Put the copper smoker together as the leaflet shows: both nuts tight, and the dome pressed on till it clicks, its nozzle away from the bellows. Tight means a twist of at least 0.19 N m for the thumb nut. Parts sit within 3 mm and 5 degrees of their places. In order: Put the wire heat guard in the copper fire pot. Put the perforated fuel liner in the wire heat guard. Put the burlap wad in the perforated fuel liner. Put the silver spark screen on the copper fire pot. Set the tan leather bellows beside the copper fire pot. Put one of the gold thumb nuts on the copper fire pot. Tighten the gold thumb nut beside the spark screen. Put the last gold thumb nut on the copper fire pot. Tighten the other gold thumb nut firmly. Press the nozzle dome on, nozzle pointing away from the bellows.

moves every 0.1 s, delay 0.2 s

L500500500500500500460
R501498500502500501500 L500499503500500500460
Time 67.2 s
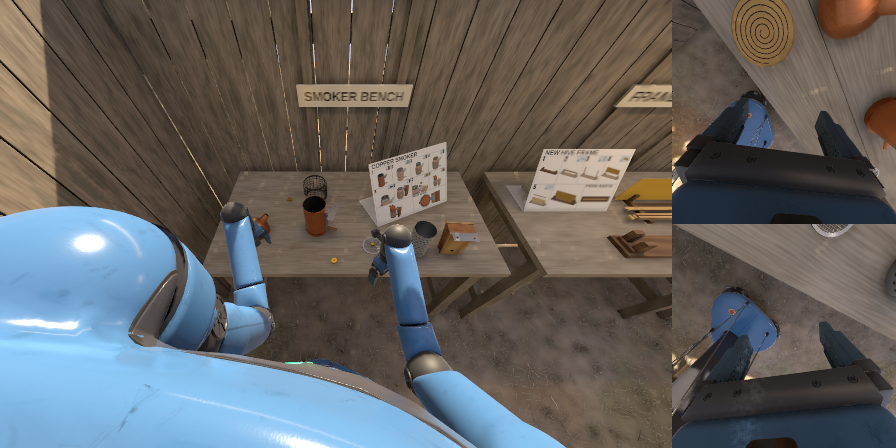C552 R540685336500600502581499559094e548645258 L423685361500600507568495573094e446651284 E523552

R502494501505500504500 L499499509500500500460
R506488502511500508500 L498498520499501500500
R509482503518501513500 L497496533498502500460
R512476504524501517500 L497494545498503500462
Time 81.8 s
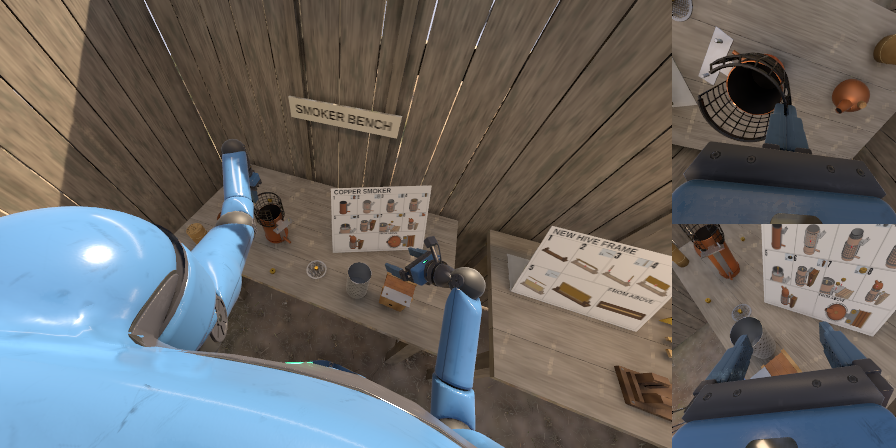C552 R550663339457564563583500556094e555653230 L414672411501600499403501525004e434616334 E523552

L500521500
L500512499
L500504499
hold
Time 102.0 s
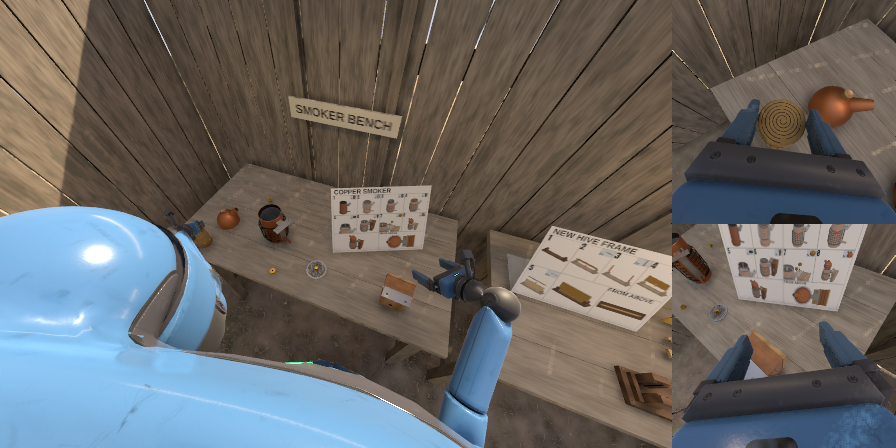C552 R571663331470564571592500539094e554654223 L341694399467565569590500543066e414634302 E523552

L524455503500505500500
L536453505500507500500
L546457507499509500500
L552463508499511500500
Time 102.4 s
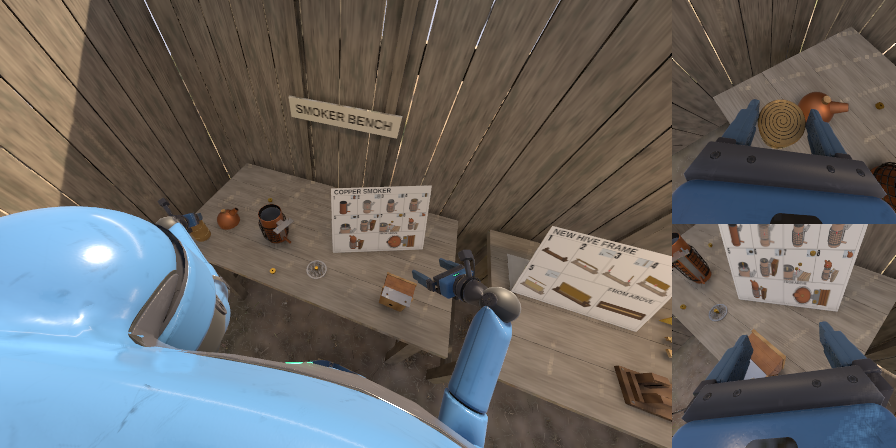C552 R571663331470564571592500539094e554654224 L349677399471565570593500538066e421640298 E523552

L555468509499512500500
L557471509500513500500
L559474509500513499500
L560476509499513499500
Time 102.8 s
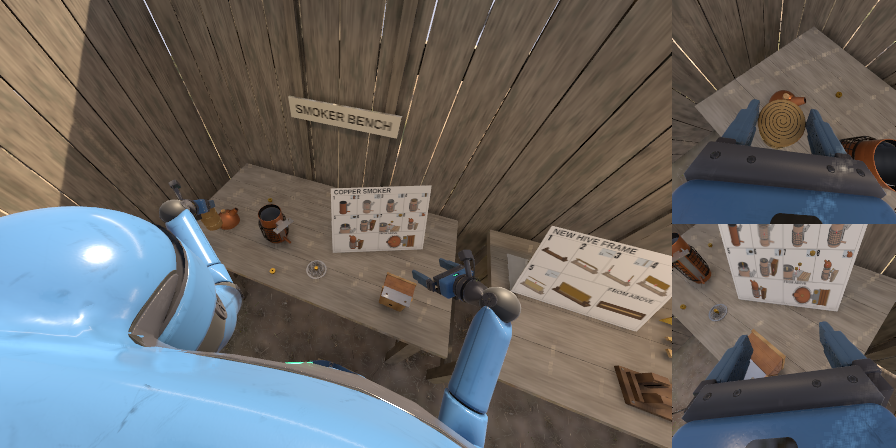C552 R571663331470564571592500539094e554654223 L371661402482566573597502522066e428643297 E523552

L561478509499513500500
L562479509500513500500
L563482509500514499500
L562487508500514499500
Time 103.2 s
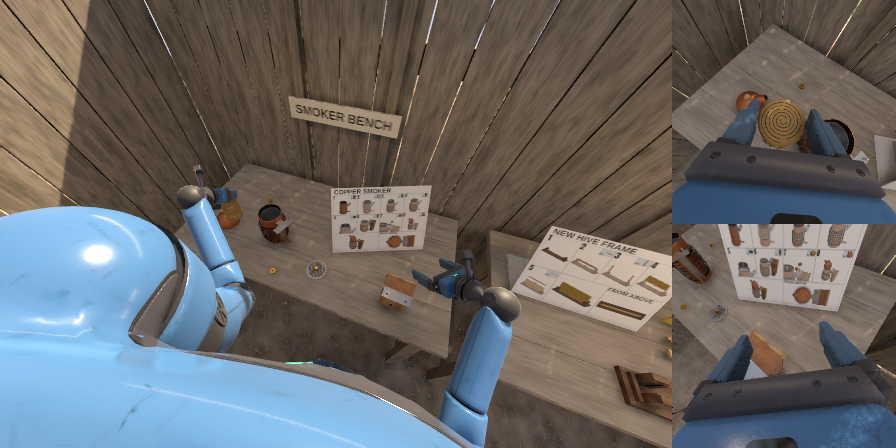C552 R571663331470564571592500539094e554654224 L401650407498566575600502501066e435644298 E523552

L554495507500512499500
L543503506500510499500
L527509504500506499500
L512511501500503500500
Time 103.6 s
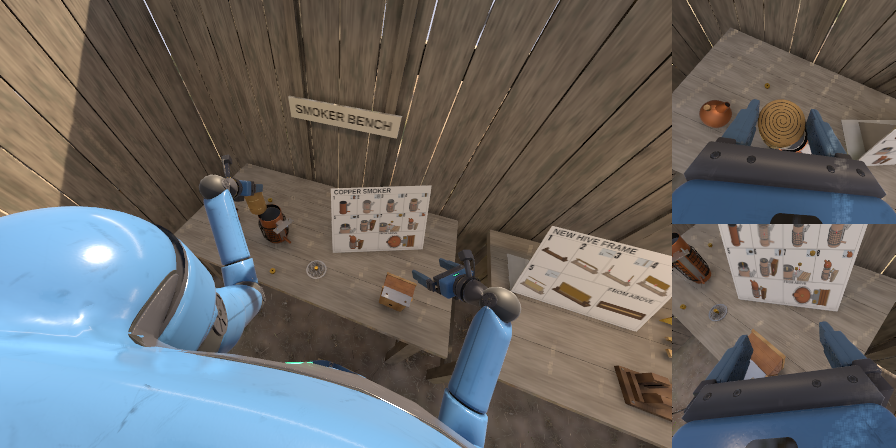C552 R571663331470564571592500539094e554654223 L422647409511566574599501485066e440645299 E523552

L503507500500501500500
L500502500
hold
hold
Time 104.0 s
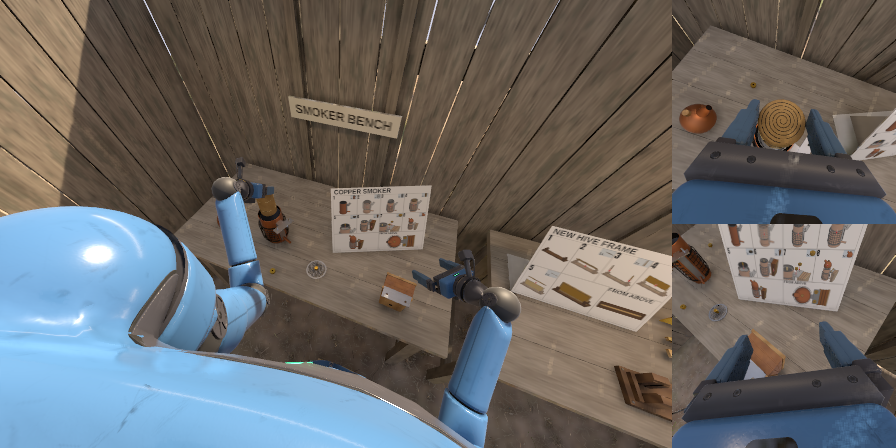C552 R571663331470564571592500539094e554654223 L428651410514567573598500481066e441646298 E523552

L500502501
L499505503499500500500
L499508502
L499512501
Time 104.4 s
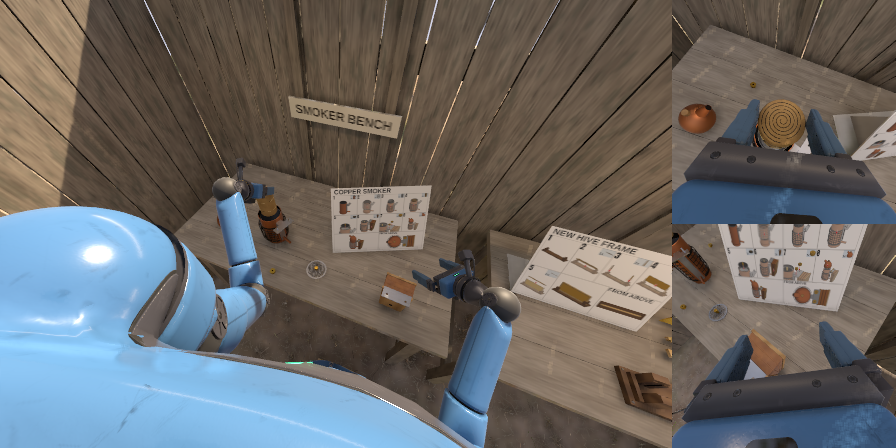C552 R571663331470564571592500539094e554654224 L427652411514567573598500481066e441645299 E523552

L500519500
L500525499
L500533499
L500538499
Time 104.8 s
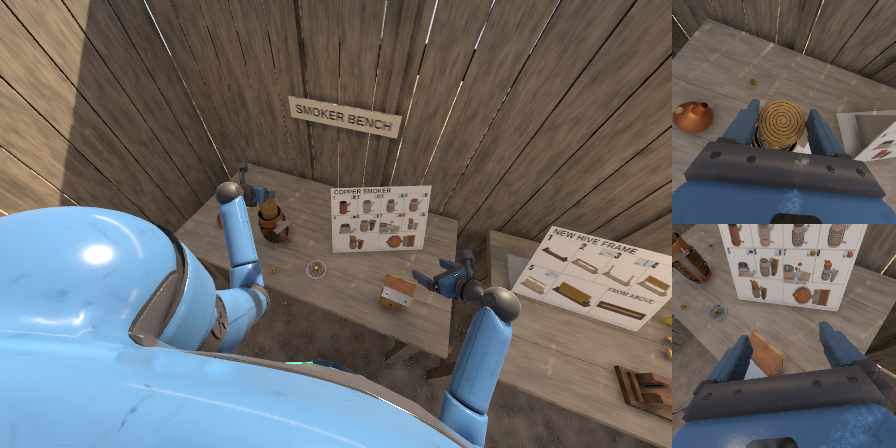C552 R571663331470564571592500539094e554654223 L427660411514567573598500481066e442646296 E523552

L500537499
L500532499
L500522500
L500513500
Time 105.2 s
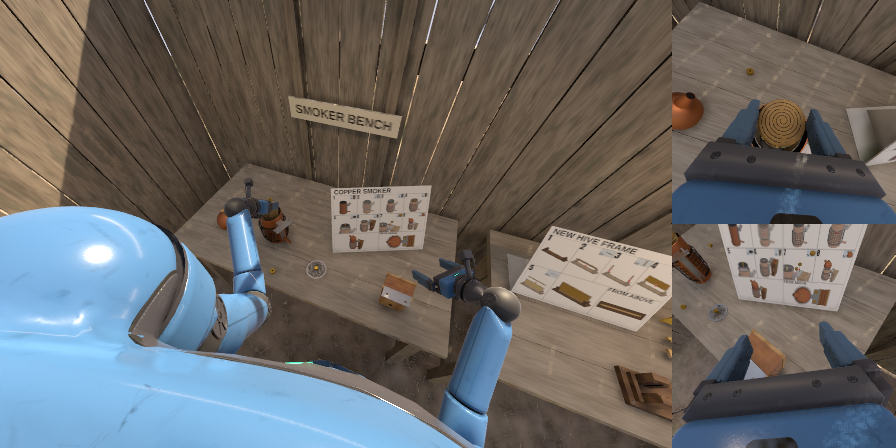C552 R571663331470564571592500539094e554654223 L427676411514567573598500481066e443648293 E523552

L500505499
L500501499
hold
hold
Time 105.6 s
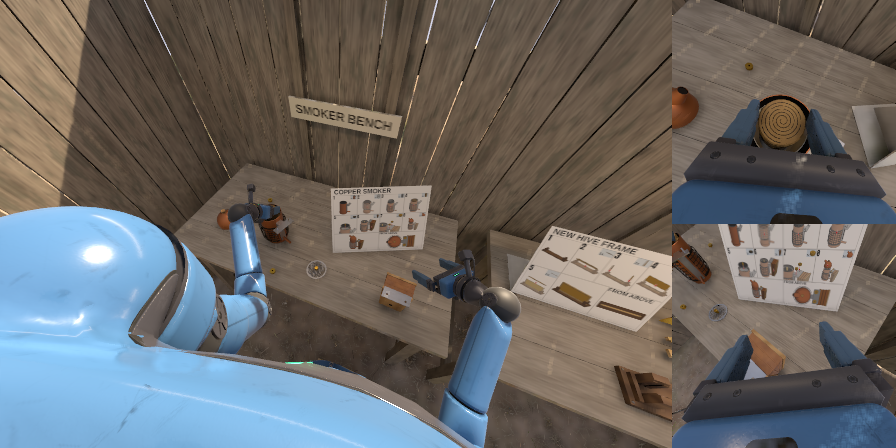C552 R571663331470564571592500539094e554654223 L427680411514567573598500481066e443648292 E523552

L500500500500500500514
L500500500500500500510
hold
hold
L500499499
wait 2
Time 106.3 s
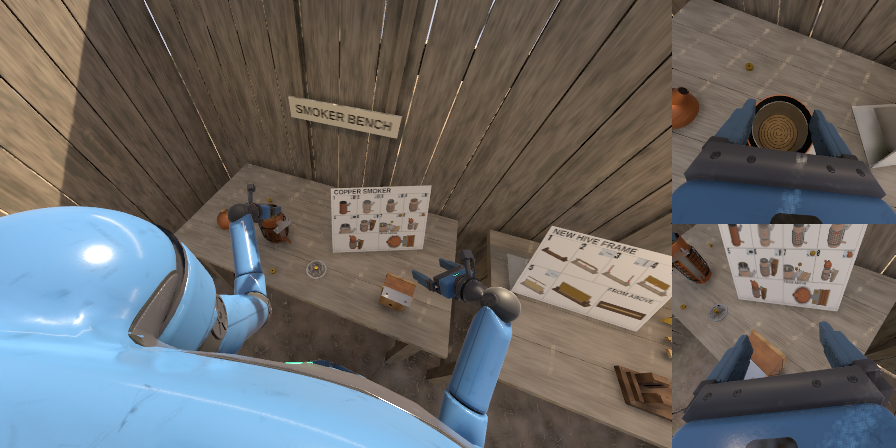C552 R571663331470564571592500539094e554654224 L427680411514567573598500481076e443648293 E523552

hold
L500494500
L501488499500500500464
L508486493500503500500
L517489485498507501500
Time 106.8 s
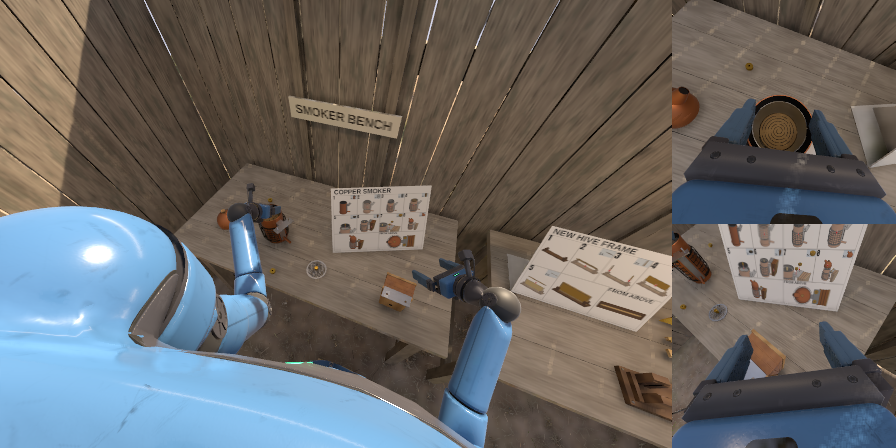C552 R571663331470564571592500539094e554654223 L427677411514567573598500481076e443648292 E523552

L528495476497512501500
L537500467497516501500
L541506460497518501500
L542511457498519501500
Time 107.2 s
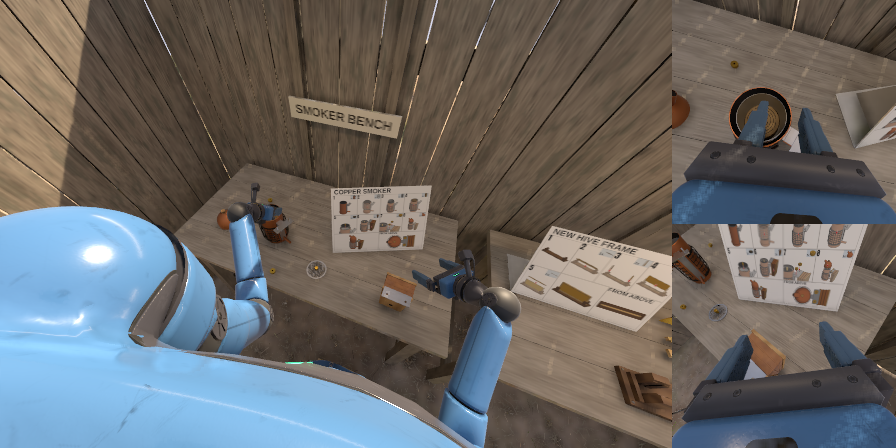C552 R571663331470564571592500539094e554654223 L439675400524570567594501465040e446650286 E523552

L542517456498520501500
L540522456499519500500
L537527456499518499500
L534530457500518499500
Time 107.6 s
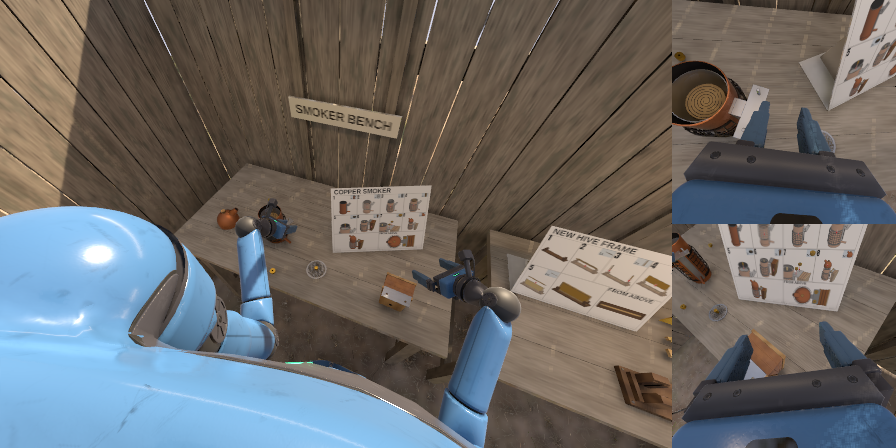C552 R571663331470564571592500539094e554654224 L457682382541572556580501440040e451653272 E523552

L531532459501517499500
L527535462500515498500
L520537472500510498500
L511536483501506499500
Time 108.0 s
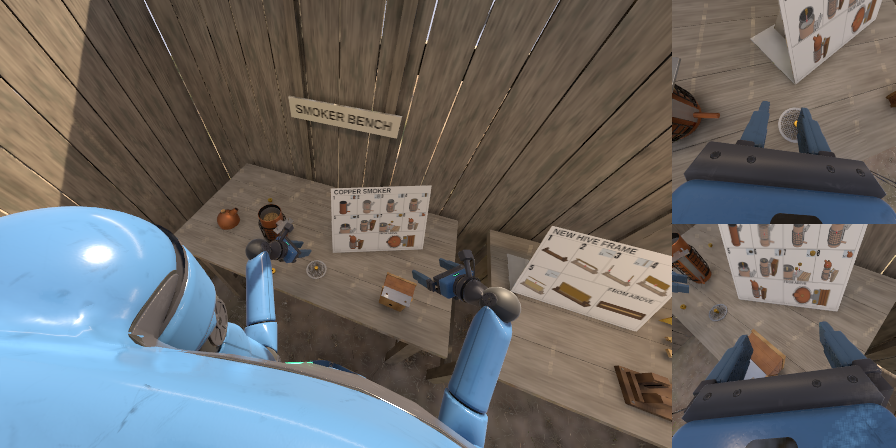C552 R571663331470564571592500539094e554654224 L470696363555571544563500422040e454654259 E523552

L505528492
L501517498500501500500
L500508500
hold
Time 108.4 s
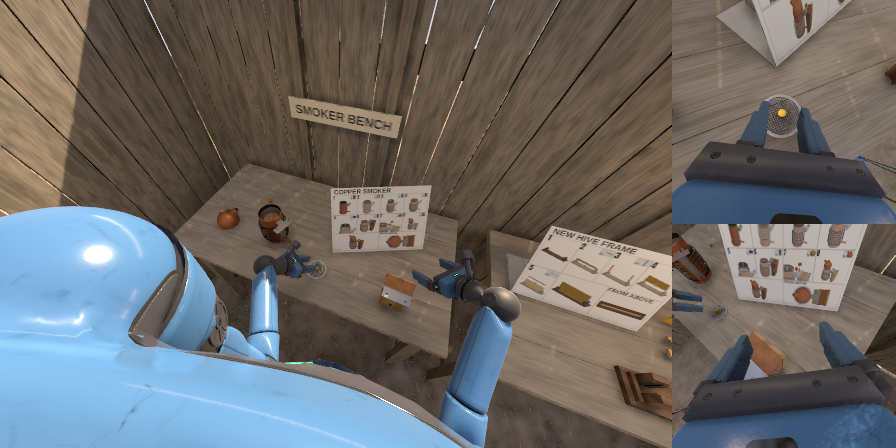C552 R571663331470564571592500539094e554654223 L474708359558570542558500419040e454654257 E523552

hold
hold
L503503501
L506507504499500500500
L510511506
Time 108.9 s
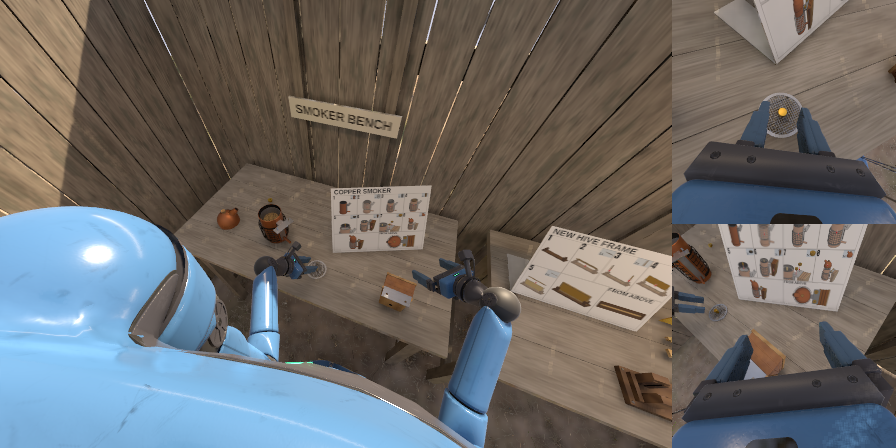C552 R571663331470564571592500539094e554654224 L474709359557570542558501419040e454654257 E523552

L511515507
L508517505
L504517502
L501514500
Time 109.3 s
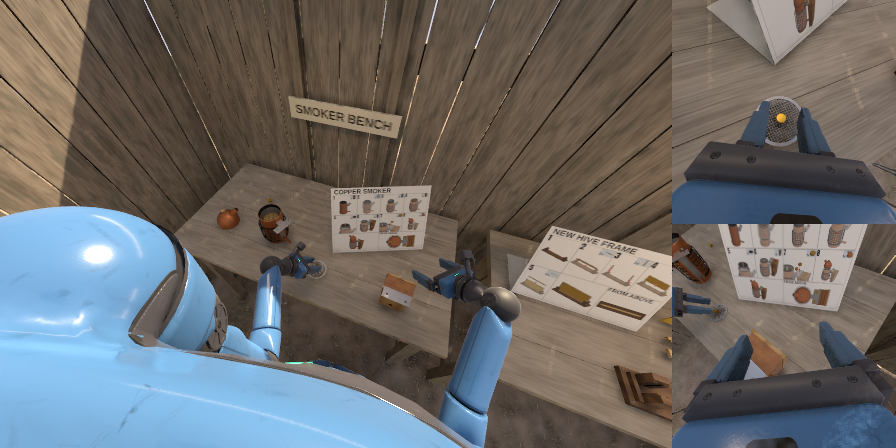C552 R571663331470564571592500539094e554654223 L478716362558571541558500419040e453654261 E523552

L500510500
L500506500
hold
hold
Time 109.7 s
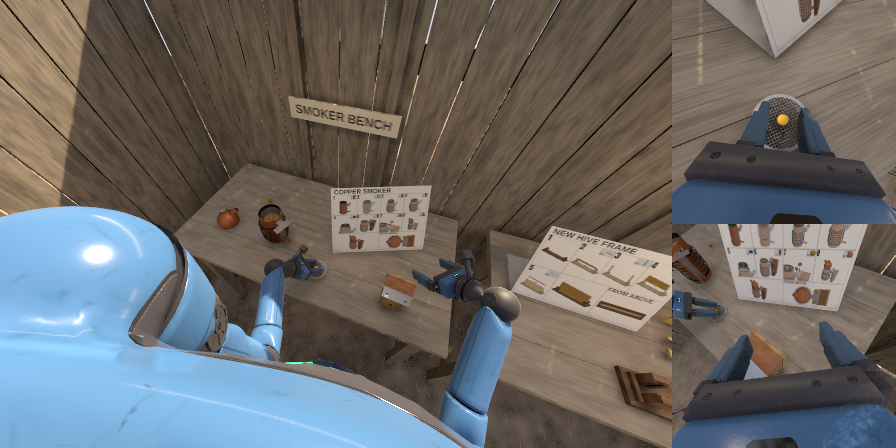C552 R571663331470564571592500539094e554654224 L479720362558571541558500419040e453654262 E523552

L500499500500500500460
hold
hold
hold
hold
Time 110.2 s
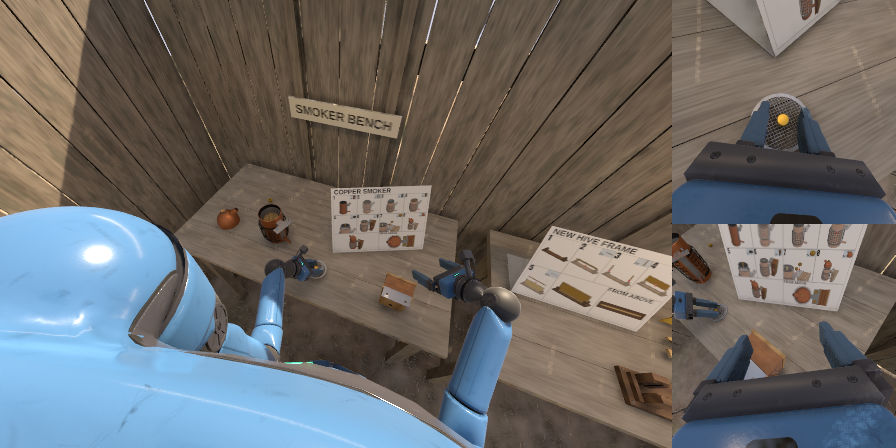C552 R571663331470564571592500539094e554654224 L479721362558571541558500419033e453654262 E523552

hold
hold
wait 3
L499494500
L498486501
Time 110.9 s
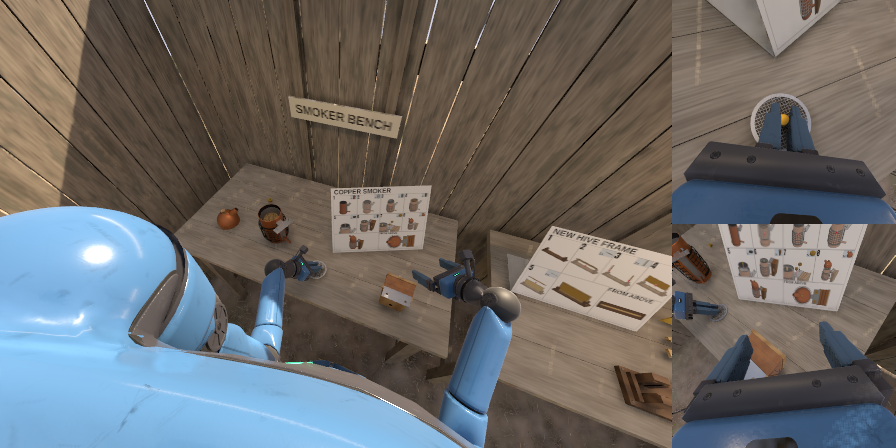C552 R571663331470564571592500539094e554654224 L479721362558571541558500419014e453654262 E523552

L495474507500498500500
L490463513500496500500
L485454519500494500500
L481448524500491500500
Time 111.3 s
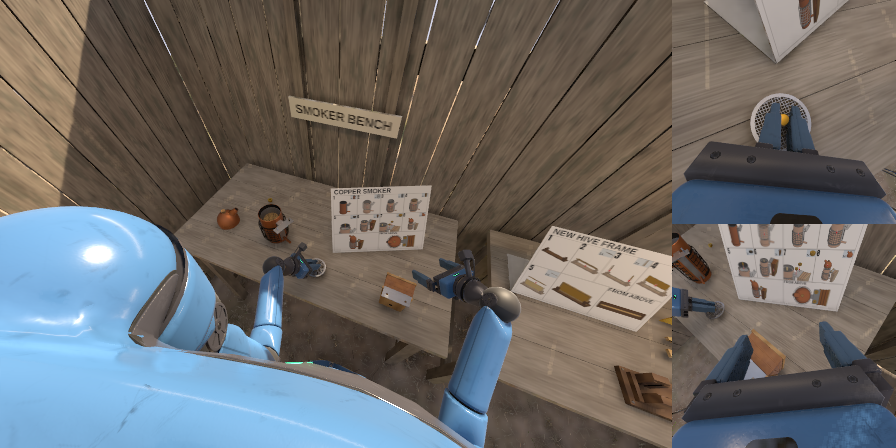C552 R571663331470564571592500539094e554654224 L476710365556571543561500420014e453654262 E523552

L478446527500490500500
L476448527500489500500
L473450529500488500500
L469452530500487500500
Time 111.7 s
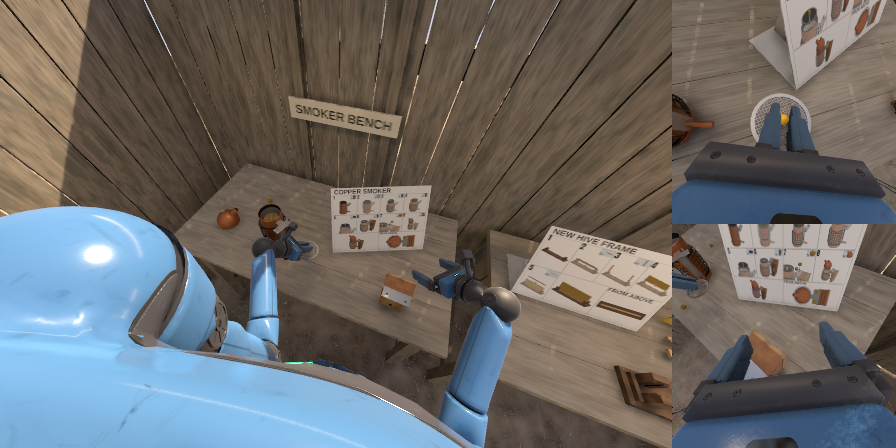C552 R571663331470564571592500539094e554654224 L468689375550571550570500429014e452654268 E523552

L463458532500485500500
L458466533500482500500
L452481533500480501500
L448497532500479501500
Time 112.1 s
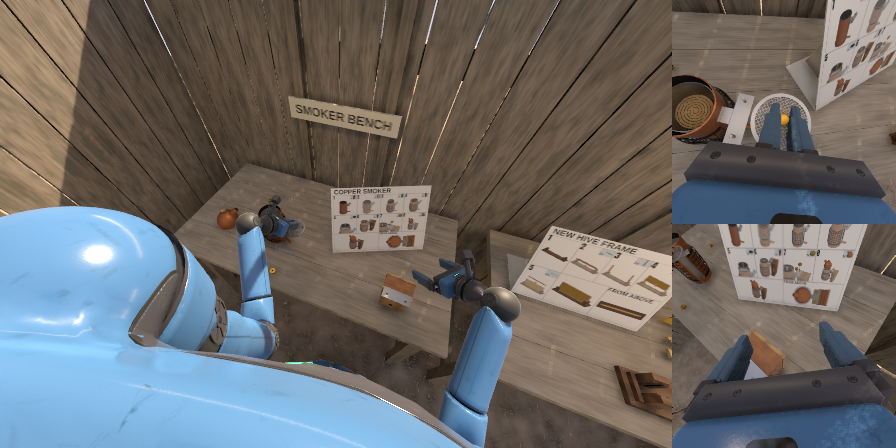C552 R571663331470564571592500539094e554654224 L451668390536571560586499449014e448652281 E523552

L452508526501480500500
L460513519501483500500
L473511512500488501500
L484507506500493501500
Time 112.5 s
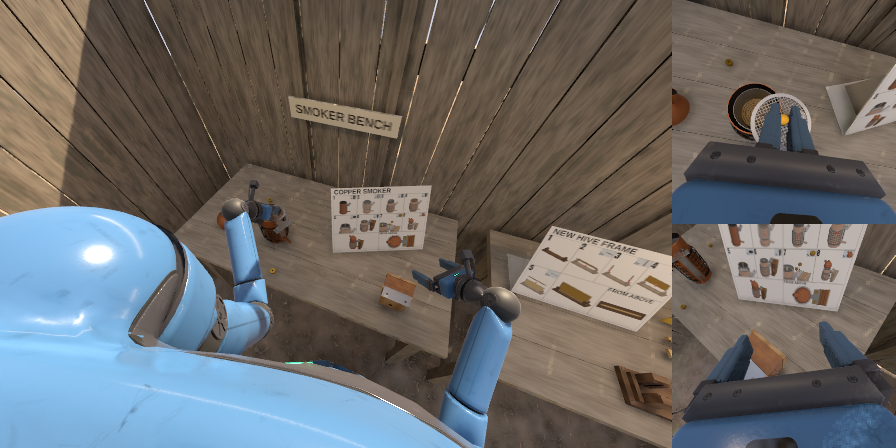C553 R571663331470564571592500539094e554654223 L432669401520571568596499473014e444649288 E523552

L493504502
hold
hold
hold
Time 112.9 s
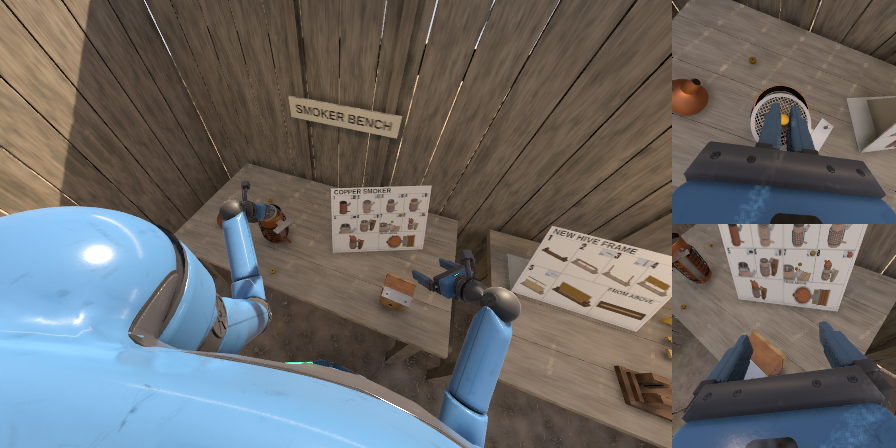C552 R571663331470564571592500539094e554654224 L426672404513571569598500482014e443649289 E523552

hold
L502500505
L503501511500499500500
L503505513
L502509513
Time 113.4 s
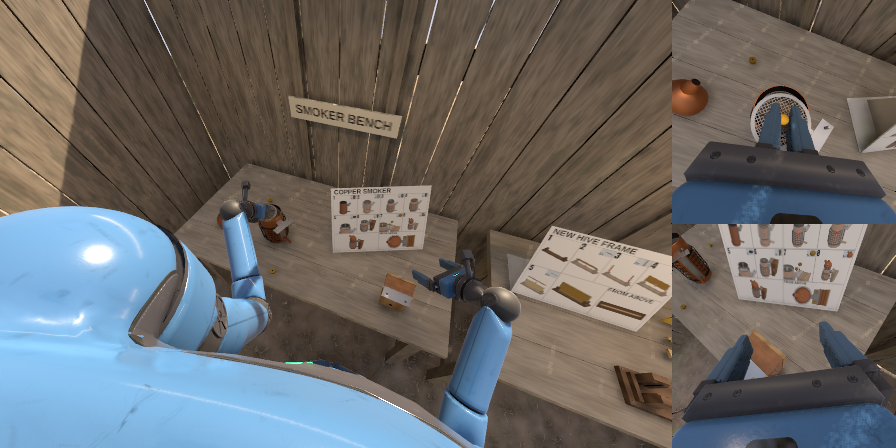C552 R571663331470564571592500539094e554654224 L426672405513571569598500482014e443648291 E523552

L501512508
L500513503
L500513500
L500511499
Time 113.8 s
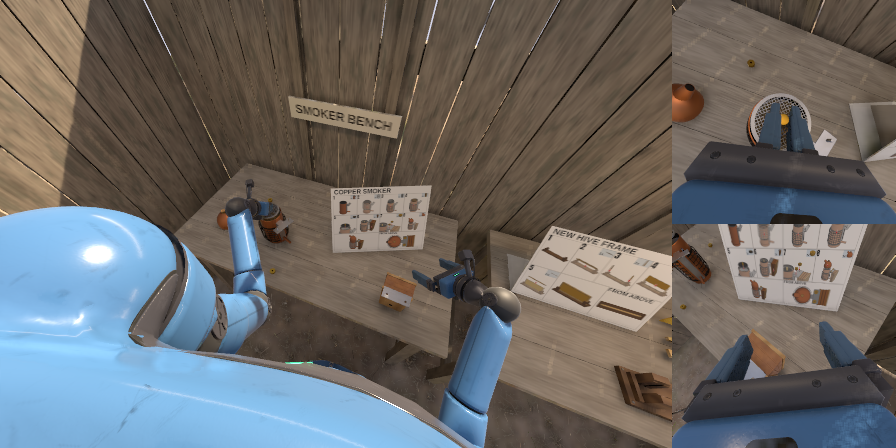C553 R571663331470564571592500539094e554654223 L427677409512571569598500482014e443648293 E523552

L500510499
L500508499
hold
L500501500
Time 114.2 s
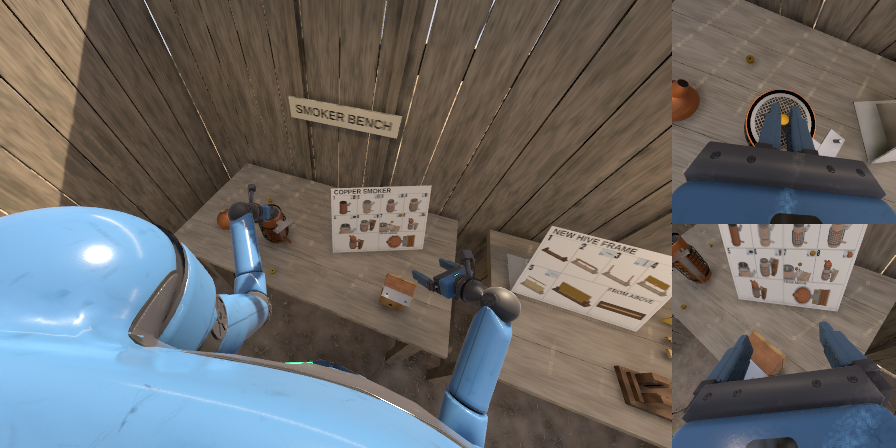C552 R571663331470564571592500539094e554654224 L427682410512571569598500482014e443648293 E523552

hold
hold
L501501500500500500514
L501500500500500500512
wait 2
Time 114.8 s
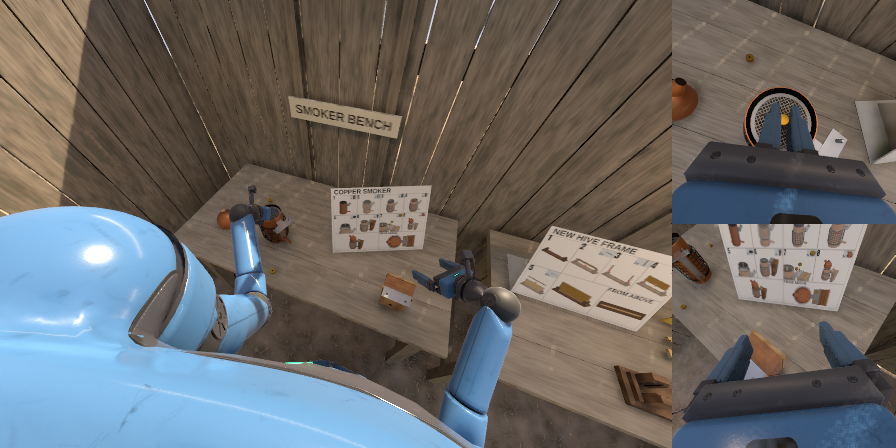C552 R571663331470564571592500539094e554654224 L427682410513571570598500482014e443648293 E523552

hold
hold
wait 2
R500504498500497502494 L500494500
R499510495501492504500 L500487500
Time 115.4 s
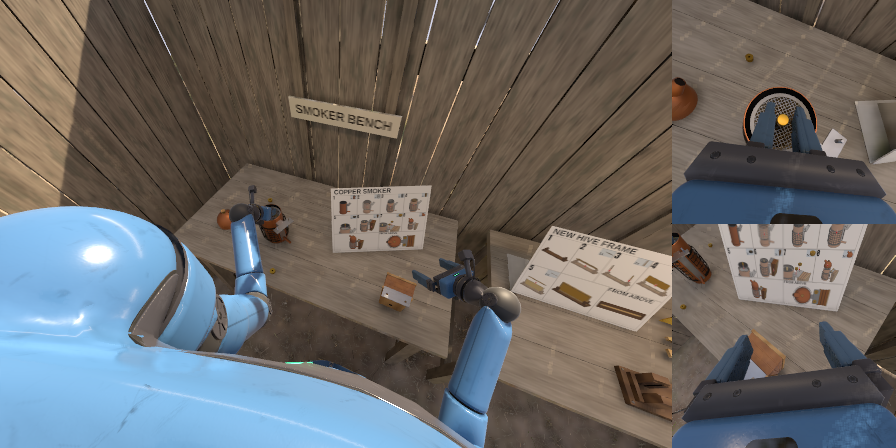C552 R571663331470564571592500539094e554654224 L427682410513571569598500482026e444648293 E523552

R499518491502486508500 L500479500
R499525487504481512500 L500475500
R499529485507477514500 L500478500
R499531484509476516500 L500484500
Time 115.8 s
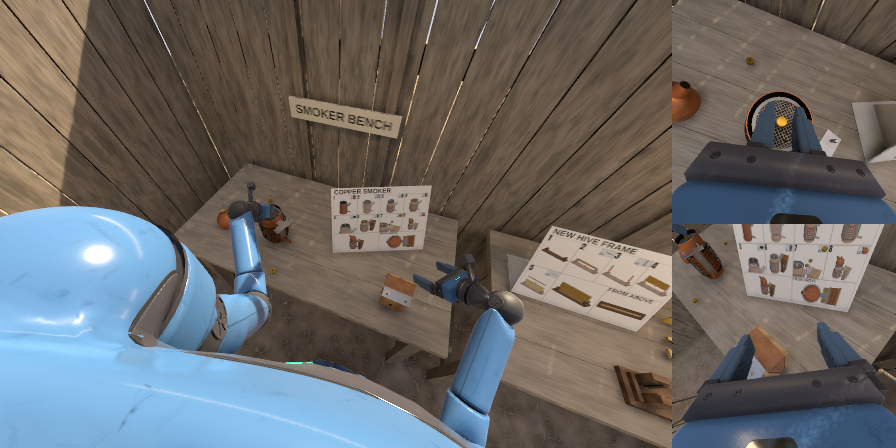C552 R571669328454559566584507553088e556653225 L427675409513571570598500482026e443648294 E523552

R500531484511479516500 L500491501
R500530485512482516500
R500529486512485515500
R500527489510489512500
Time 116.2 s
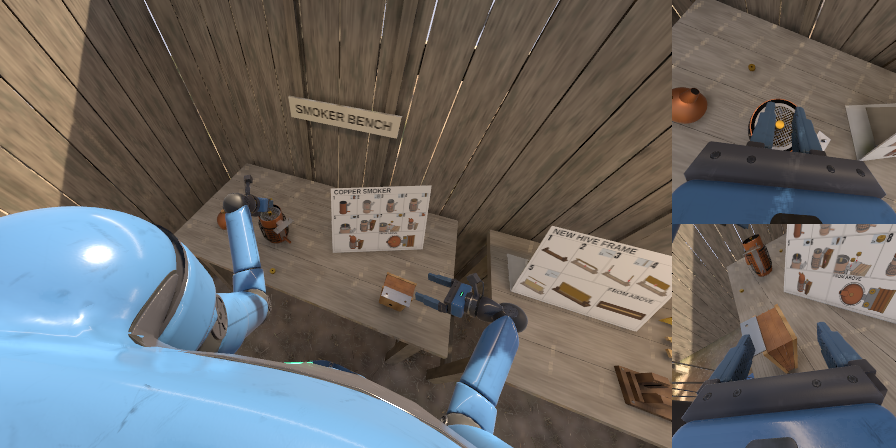C552 R571682321422535552559514579088e564652233 L427670410512571569598500482026e443647295 E523552

R500525491508492510500
R500520493505494506500
R500515496503497503500
R499508498
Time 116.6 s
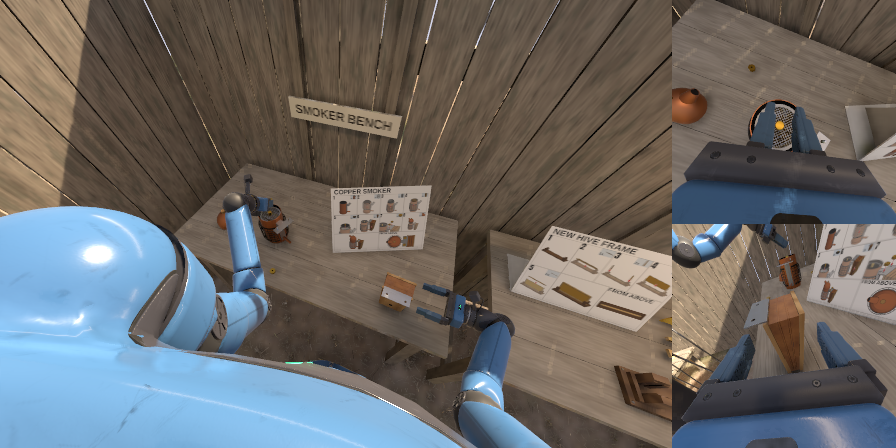C552 R571694317410512543544510589088e575648243 L427670410513571569598500482026e443647295 E523552

hold
hold
hold
hold
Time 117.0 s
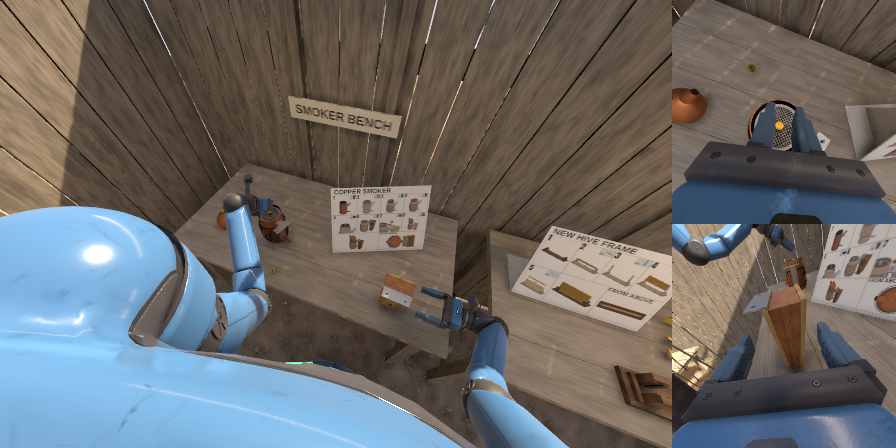C552 R571696316409510541542509590088e576647244 L427670410513571569598500482026e443647295 E523552

R500501500
R500501501
hold
hold
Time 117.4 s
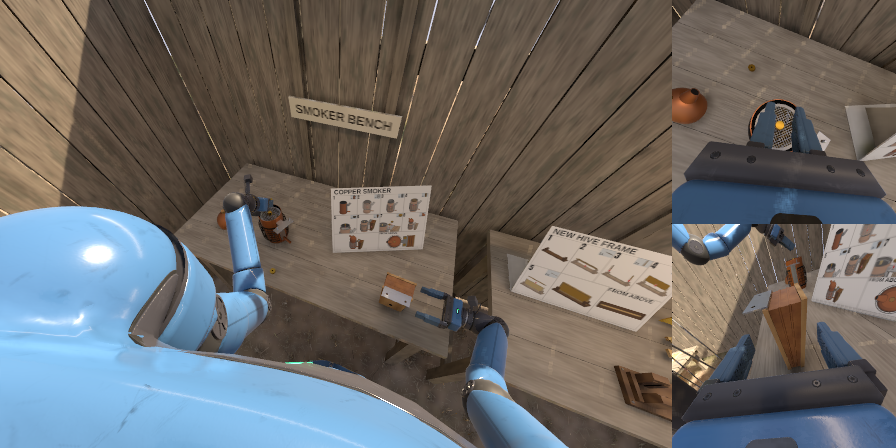C552 R571697316409510541542509590088e577647245 L427670410513571569598500482026e443647295 E523552

R499500500
R494502502
R488504506
R480507510
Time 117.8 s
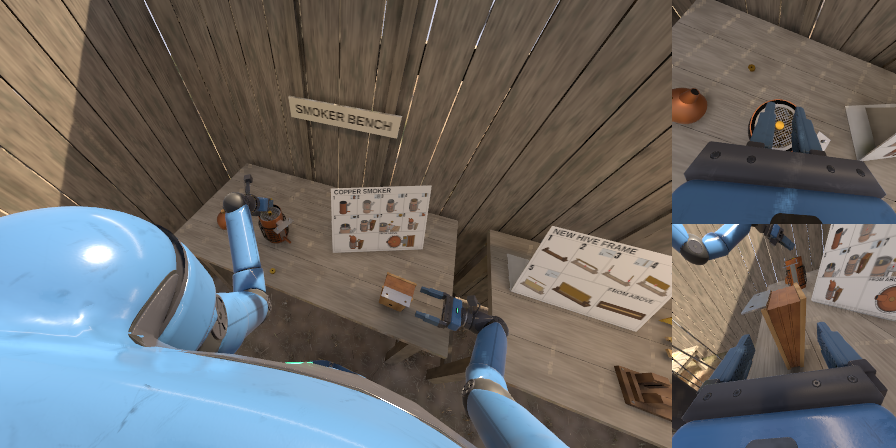C552 R570697317409510541542509590088e576647245 L427670410513571569598500482026e443647295 E523552

R474509513
R471511514
R472511514500500499500
R478509511
